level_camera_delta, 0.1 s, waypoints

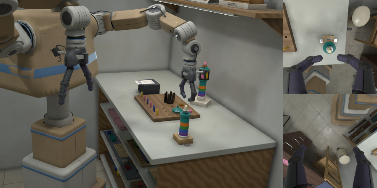R -188 347 957, 0 100 0, 45 0 90, 126, tips 0 -74 146, 0 74 147. L 227 495 1341, 2 100 -4, 32 -5 -94, 35, tips 0 26 131, 0 -26 132. Base. Camera 701, 2 34 94, 100 -5 0

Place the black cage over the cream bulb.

R500500499500500500500 L500500500501500500557t500534516i500466516 B500500500
